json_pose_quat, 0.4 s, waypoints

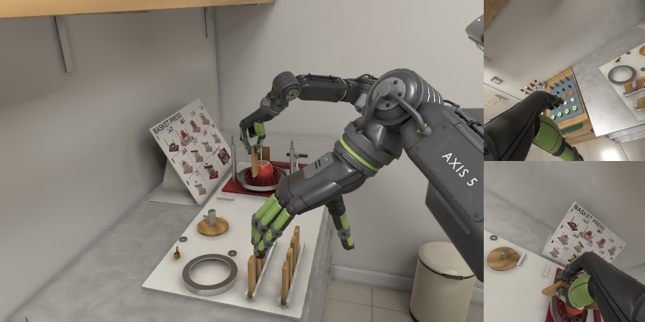R 523 -385 211, -1 0 -100, 92 -40 -1, 5, tips 15 34 124, 25 53 126, 7 55 125, -10 42 56, -22 41 51. L 404 247 318, 0 -1 -100, -100 -1 0, 96, tips 15 12 123, 21 -106 124, 4 -106 125, -13 -107 122, -28 -104 102. Base. Camera 436 693 626, 10 -92 -39, -99 -10 -4
{"right": {"position": [0.523, -0.385, 0.211], "rotation": [0.000, -0.835, -0.550, 0.005], "gripper": 0.005, "thumb": [0.015, 0.034, 0.124], "index": [0.025, 0.053, 0.126], "middle": [0.007, 0.055, 0.125], "ring": [-0.010, 0.042, 0.056], "little": [-0.022, 0.041, 0.051]}, "left": {"position": [0.404, 0.247, 0.318], "rotation": [0.004, 0.710, -0.704, 0.002], "gripper": 0.096, "thumb": [0.015, 0.012, 0.123], "index": [0.021, -0.106, 0.124], "middle": [0.004, -0.106, 0.125], "ring": [-0.013, -0.107, 0.122], "little": [-0.028, -0.104, 0.102]}, "base": [0.000, 0.000, 0.000]}

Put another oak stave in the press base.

{"right": {"position": [0.553, -0.535, 0.203], "rotation": [0.000, -0.865, -0.501, 0.004], "gripper": 0.000, "thumb": [0.018, 0.053, 0.118], "index": [0.022, 0.042, 0.122], "middle": [0.006, 0.047, 0.121], "little": [-0.021, 0.041, 0.051]}, "left": {"position": [0.405, 0.247, 0.318], "rotation": [0.004, 0.710, -0.704, 0.001]}}
